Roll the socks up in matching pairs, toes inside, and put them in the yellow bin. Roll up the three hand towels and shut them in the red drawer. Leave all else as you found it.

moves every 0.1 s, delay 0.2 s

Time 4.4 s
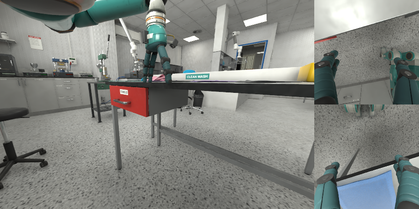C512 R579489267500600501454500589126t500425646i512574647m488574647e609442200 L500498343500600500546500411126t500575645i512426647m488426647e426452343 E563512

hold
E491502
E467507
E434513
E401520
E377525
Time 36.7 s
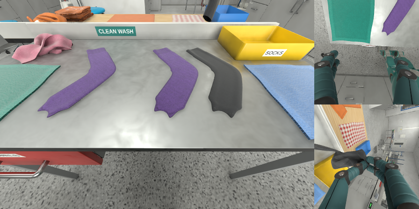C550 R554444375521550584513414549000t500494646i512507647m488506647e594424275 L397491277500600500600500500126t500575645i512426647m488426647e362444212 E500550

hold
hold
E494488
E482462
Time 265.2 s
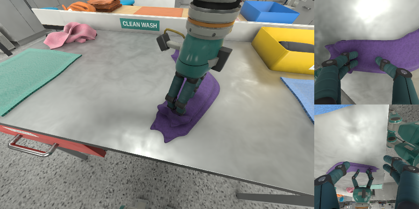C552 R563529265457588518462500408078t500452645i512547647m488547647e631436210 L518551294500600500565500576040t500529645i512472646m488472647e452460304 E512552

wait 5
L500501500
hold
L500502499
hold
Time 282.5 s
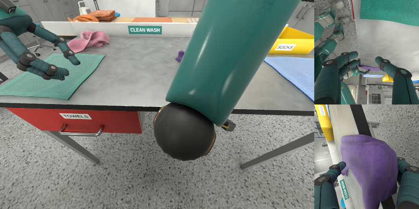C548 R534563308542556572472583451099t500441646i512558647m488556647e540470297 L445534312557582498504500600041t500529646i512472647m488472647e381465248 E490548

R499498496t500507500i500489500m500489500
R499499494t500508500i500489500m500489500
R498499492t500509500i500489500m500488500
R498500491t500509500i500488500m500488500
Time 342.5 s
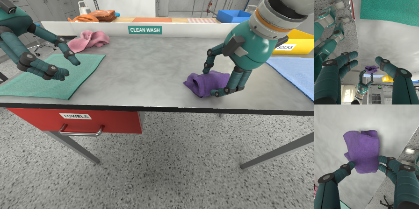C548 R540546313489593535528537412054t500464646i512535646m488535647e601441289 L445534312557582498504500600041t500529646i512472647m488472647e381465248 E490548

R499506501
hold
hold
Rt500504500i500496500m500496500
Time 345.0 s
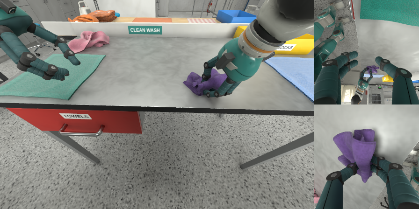C548 R540553314489593536528538412017t500479646i512513647m488512648e600447291 L445534312557582498504500600041t500529646i512472647m488472647e381465248 E490548

Ri500493499m500493499
Rt500503499i500493499m500492499
Rt500503499i500492499
Rt500503499i500492499
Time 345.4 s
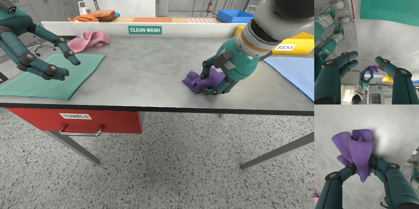C548 R539553315489593536528538412015t500476647i512509648m488507648e599447291 L445534312557582498504500600041t500529646i512472647m488472647e381465248 E490548

Rt500506498i500496498m500495498
Rt500511496i500493496m500493496
Rt500516495i500491495m500490495
Rt500516495i500490495m500489495
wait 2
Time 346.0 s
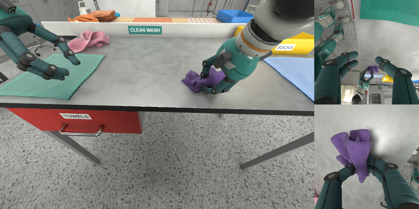C548 R539553315489593536528538412011t500476646i512505647m488503647e599447291 L445534312557582498504500600041t500529646i512472647m488472647e381465248 E490548

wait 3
R501498499497500499500
R502496498494500498500
R502493496491500497500
R502490494489500496500e494484499
R502489493487500496500e497488498
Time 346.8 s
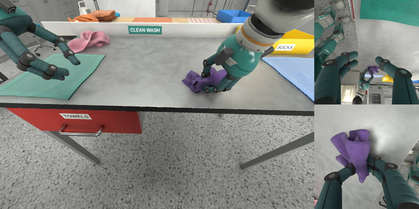C548 R540552315490594532529534410011t500476646i512505647m488503647e598444291 L445534312557582498504500600041t500529646i512472647m488472647e381465248 E490548

R503490492487500496500
R503490491489500497500
R503490490491500498500m500490495
R504490490492500498500
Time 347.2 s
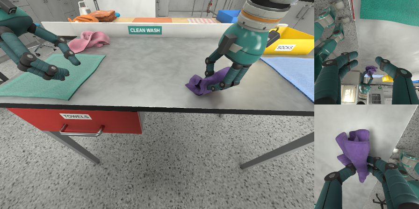C548 R541547311496599513530514406011t500476646i512506647m488503647e596439290 L445534312557582498504500600041t500529646i512472647m488472647e381465248 E490548

R504491489492500497500
R504492492492500497500
R502493495491500497500
R500495501488500496500
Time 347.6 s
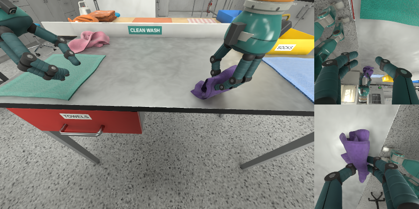C548 R543543306499600501531501405011t500477646i512506647m488504647e597436289 L445534312557582498504500600041t500529646i512472647m488472647e381465248 E490548

R497497507485500495500
R495498513484500495500
R494499515484500495500
R495500514488500497500e479512511
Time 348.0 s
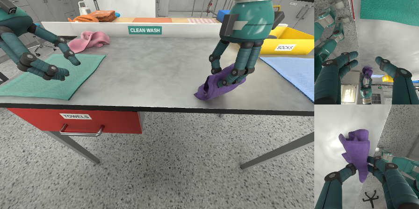C548 R543541307505599486530485406011t500477646i512506647m488504647e594437291 L445534312557582498504500600041t500529646i512472647m488472647e381465248 E490548

R496501512493500498500e484509508
R496503512496500498500e487510506
R496505511497500499500e488511505
R496506512497500499500
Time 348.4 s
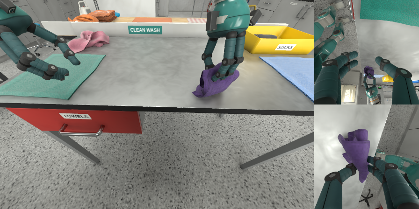C548 R541540313510594468529467410011t500477646i512506647m488504648e585443296 L445534312557582498504500600041t500529646i512472647m488472647e381465248 E490548

R496507512496501499500
R496507512495500498500
R496506511495500498500
R496506511494500498500
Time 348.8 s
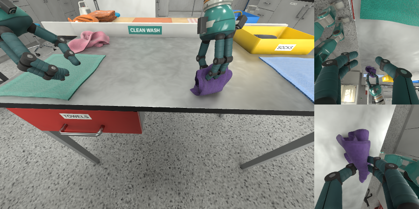C548 R539543318511592463528461412011t500477646i512506647m488504648e580449298 L445534312557582498504500600041t500529646i512472647m488472647e381465248 E490548

R497506512493500498500
R496506512493500497500
R496505511494500498500
R496504509495500499500
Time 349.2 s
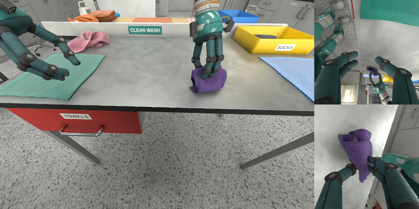C548 R538546324515587454527451417010t500477645i512506647m488504648e571457300 L445534312557582498504500600041t500529646i512472647m488472647e381465248 E490548

R498503506497500499500
R499502503
hold
R500500500
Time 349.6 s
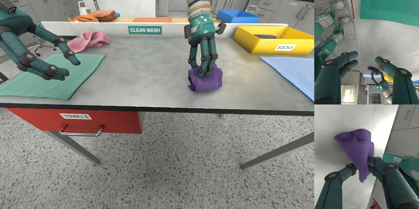C548 R537547327516584448525446420010t500477645i512506647m488504648e563465301 L445534312557582498504500600041t500529646i512472647m488472647e381465248 E490548

hold
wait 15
R500499500t500511497i500492497m500492496
R500498501t500503499i500505499m500506499
R500498501501500501500t500493500i500520500m500522500
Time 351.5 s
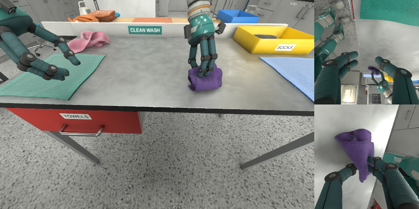C548 R536547327517584448525446420010t500477645i512506647m488504648e562465301 L445534312557582498504500600041t500529646i512472647m488472647e381465248 E490548

R499499501502500501500t500488500i500524499m500526499
R499499502504500501500t500487500i500524498m500526498
R499499504507500502500t500492500i500514499m500514499e509486501
R499499505511500503500t500498500i500505500m500506500e515479500
